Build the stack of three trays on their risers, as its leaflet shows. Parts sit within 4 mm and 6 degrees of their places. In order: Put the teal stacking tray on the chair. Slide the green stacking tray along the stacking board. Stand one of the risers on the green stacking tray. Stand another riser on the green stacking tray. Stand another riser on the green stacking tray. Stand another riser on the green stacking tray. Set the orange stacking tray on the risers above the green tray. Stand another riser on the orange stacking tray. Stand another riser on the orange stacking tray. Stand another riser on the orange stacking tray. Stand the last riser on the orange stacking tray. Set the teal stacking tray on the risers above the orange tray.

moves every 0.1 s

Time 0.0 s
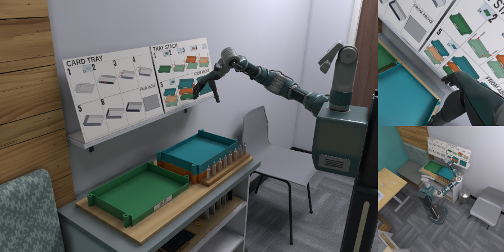C521 R519611625500600500412500547096t515488623i521606624m504606625r487607622l472604602e607599649

R501499498
B500502500
B499508500
R500500498 B498517500
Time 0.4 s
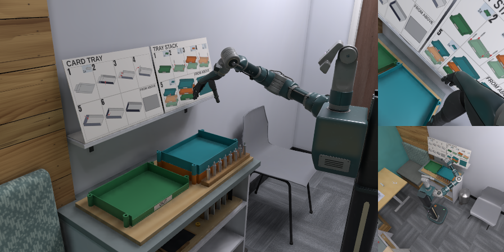C521 R519611624500600499412500547096t515488623i521606624m504606625r487607622l472604602e607599648

B497526500
B497534501
B496541501
B495548501
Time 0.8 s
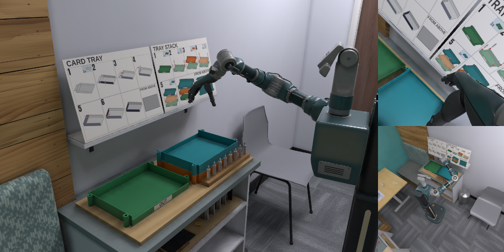C521 R512611610500600500412500547096t515488623i521606624m504606625r487607622l472604602e601599636

B494554500
B494559500
B493563500
B493567501
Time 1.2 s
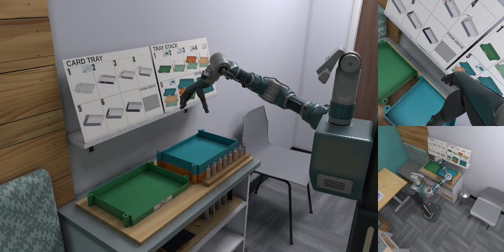C521 R503611586500600500412500547096t515488623i521606624m504606625r487607622l472604602e592599614

B493571501
B493573501
B492574500
B492573501
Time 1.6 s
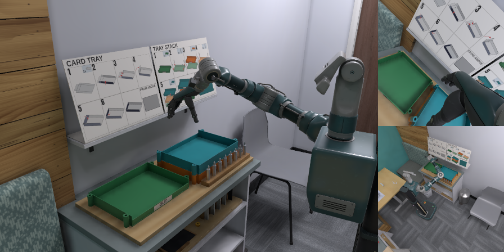C521 R493611561500600500411500547096t515488623i521606624m504606625r487607622l472604602e581599585

B492572501
B493570501
B493568500
B494564500
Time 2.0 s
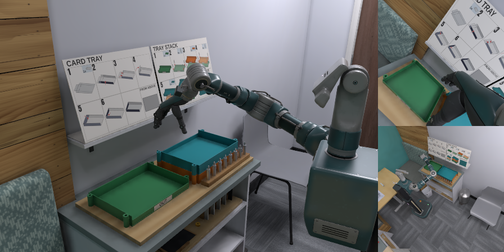C521 R480611530500600500411500546096t515488623i521606624m504606625r487607622l472604602e569599558

B494559501
R501499499 B494553501
B495547500
B496540500
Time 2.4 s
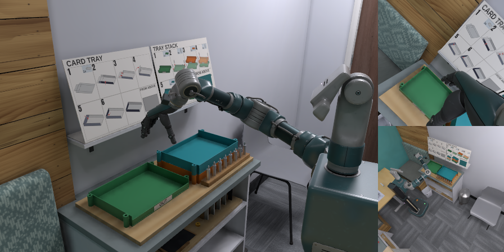C521 R472611510500600500411500546096t515488623i521606624m504606625r487607622l472604602e561599536

B497533500
B497525500
B498516500
B499508500
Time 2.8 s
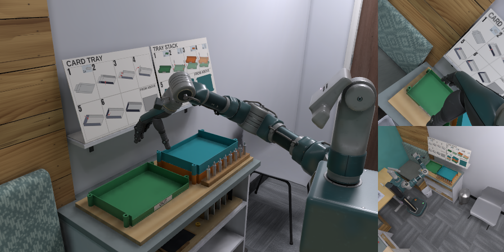C521 R468611501500600500411500546096t515488623i521606624m504606625r487607622l472604602e557599526

hold
hold
hold
hold
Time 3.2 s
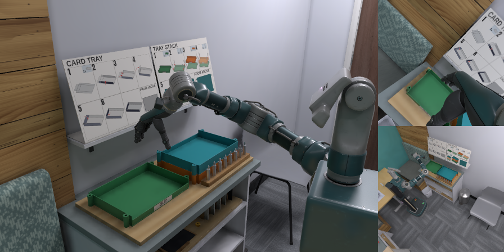C521 R468611501500600499411500546096t515488623i521606624m504606625r487607622l472604602e556599526

hold
hold
hold
hold
R505499500499502504500t500504501i500497501m500496500r500496500l500497502
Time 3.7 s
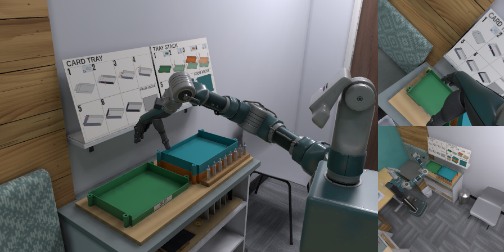C521 R468611501500600500411500546096t515488623i521606624m504606625r487607622l472604602e556599525

R511498502497503508500t500509501i500491501m500491500r500491500l500493504
R518497505494505512500t500511501i500489501m500488500r500488500l500491504
R522496507490506515500t500513500i500488500m500488500r500488500l501491504
R525496509486507518500t500512500i500489500m500488500r500488500l501492503
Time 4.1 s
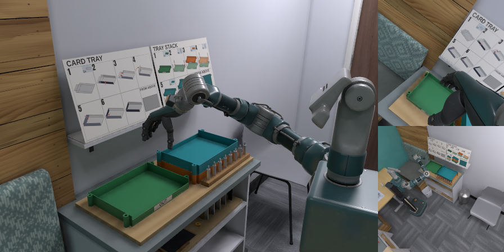C521 R474610502484598492415490552079t515500624i521594626m504594625r488594622l472595607e566604532

R526497510482509518500t500512500i500489500m500488500r500488500l500491502
R525498511479510516500t500514500i500489500m500488500r500488500l500488501
R522498510477510514500t500513500i500489500m500488500r500488500l500486501
R519500510477510513500t500511500i500488500m500488500r500488500l500487500
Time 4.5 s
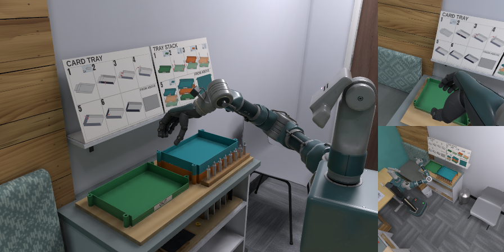C521 R483609507458586469427488567049t515516624i521580626m504579625r488579622l472581609e585613539

R518501510476509511500t500509500i500489500m500489500r500489500l500494500
R517501510475509510500t500502500i500497500m500499500r500495500l500496500
R516501510474509509500t501516496i500491498m500496498r500497500l500497500
R515502509474509508500t500502500i500498500m500498500
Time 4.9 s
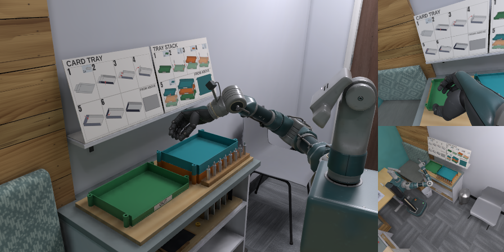C521 R489608510441563449437504578031t515525624i521570625m504572625r488570622l472573609e601620541

R514502509474508507500t500506499i500495499m500497500
R512502509474508507500t501514496i500491498m500494499
R511503509473508507500t500499500i500499500m500499500
R511503508473508506500t500494502i500504501
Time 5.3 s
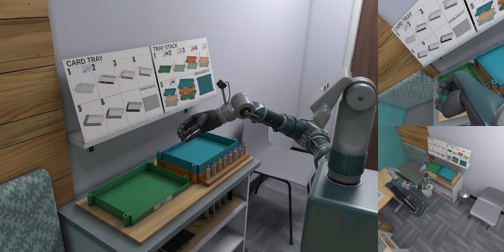C521 R494608514429534438445528579012t516537621i521561624m504566624r488569622l472571609e615622540

R511504507473507505500
R509503507473507505500
R508504508473507505500
R508504507473507505500
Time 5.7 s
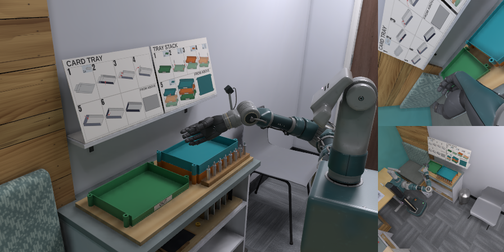C521 R498609518421503439450554568027t515526625i521568625m504568625r488569622l472571609e626620538

R508504507473506505500
R507504506473506505500
R506505506472506505500
R505505506472505504500
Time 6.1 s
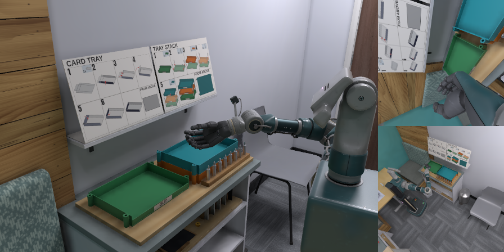C521 R501610522417474451450573546027t515526625i521568625m504568625r488569622l472571609e634617535

R505504506473505504500
R504504506473505504500
R504504505472505505500
R503504504472505505500
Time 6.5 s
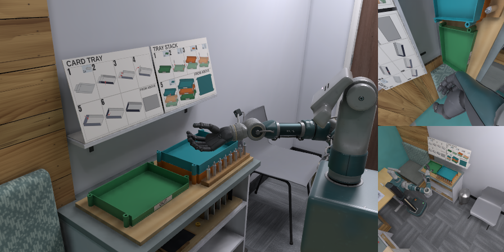C521 R503611527416453472448583518027t515526625i521568625m504568625r488569622l472571609e638614534

R503503503473504505500
R502503502476503504500
R500503502479503504500
R500503502479504504500
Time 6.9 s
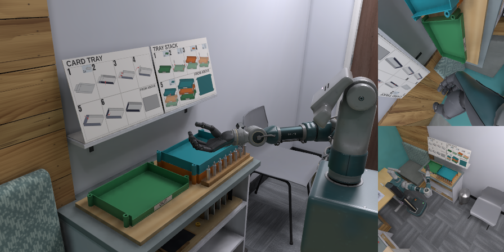C521 R504612530419442495442581491027t515526625i521568625m504568625r488569622l472571609e639614533

R500502503476504505500
R500502503474504506500
R499503503473504506500
R499503504473504507500
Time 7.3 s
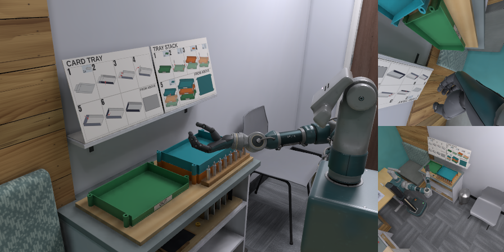C521 R505614534424439522435568467027t515526625i521568625m504568625r488569622l472571609e638615534

R499502505473504507500
R498502506473503508500
R498502506473503508500
R498501506473504508500
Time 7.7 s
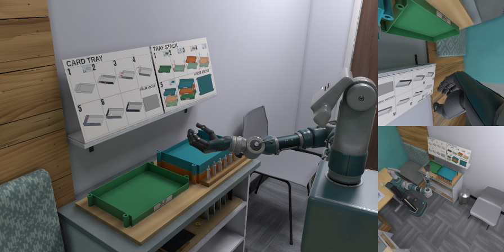C521 R504615539433445549426543448027t515526625i521568625m504568625r488569622l472571609e636618535

R498501506473504509500
R498502507473504509500
R498502507473504510500e491507503
R497502507474504510500e491507503
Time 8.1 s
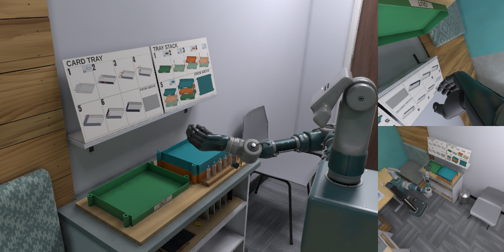C521 R504617543443461572420511442027t515526625i521568625m504568625r488569622l472571609e632623536

R497501508474505511500e488512502
R497503509474505510500
R496502509474505511500
R496501510475506511500
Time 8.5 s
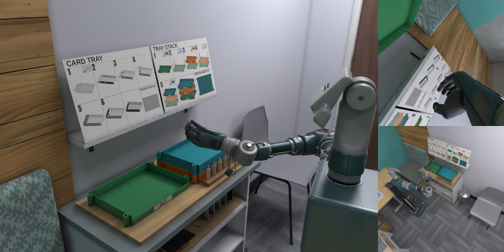C521 R503619548452483586417477450027t515526625i521568625m504568625r488569622l472571609e627628537

R495502511475507512500
R495502511475507512500
R495503511476508512500
R495503512476509512500
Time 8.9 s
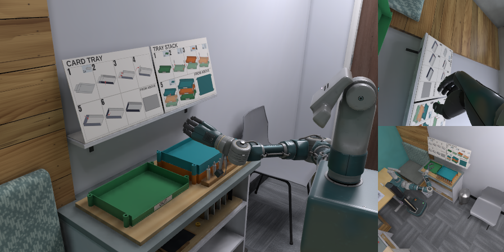C521 R501621553463509592419448472027t515526625i521568625m504568625r488569622l472571609e619635537

R494504513476510513500e476516499
R493504514477511513500
R492503515479513512500
R491504516479515512500
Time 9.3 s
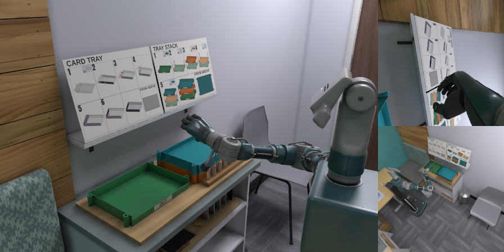C521 R498624560473534590429430506027t515526625i521568625m504568625r488569622l472571609e607643536

R490505516481517512500
R490507516482519512500
R490507516484521511500
R490506516486523511500
